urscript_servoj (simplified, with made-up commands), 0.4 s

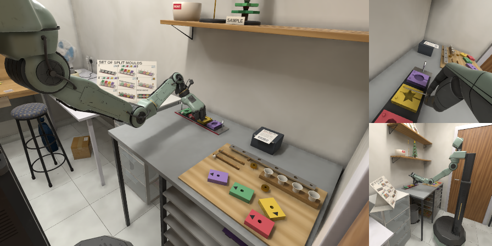R joints -12 45 65 -42 -102 101, 789 -1 57, 31 -4 -95, -10 -99 1, 0, tips 19 43 149, 22 69 150, 8 53 80, -13 50 71. Torso joints 594. Base. Camera -36 -655 594, 64 60 -48, 70 -71 3
servoj([-0.2057, 0.7803, 1.1427, -0.7327, -1.7835, 1.7704])
rq_move(255)
set_thumb([0.019, 0.043, 0.149])
set_index([0.022, 0.069, 0.150])
set_middle([0.008, 0.053, 0.080])
set_ring([-0.013, 0.050, 0.071])
set_torso([0.594])
set_base([0.000, 0.000, 0.0000])

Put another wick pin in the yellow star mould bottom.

servoj([-0.2174, 0.8017, 1.0793, -0.7237, -1.7548, 1.8093])
set_thumb([0.021, 0.049, 0.147])
set_index([0.022, 0.065, 0.149])
set_middle([0.008, 0.053, 0.081])
set_ring([-0.013, 0.049, 0.072])
set_base([0.000, 0.000, 0.0002])
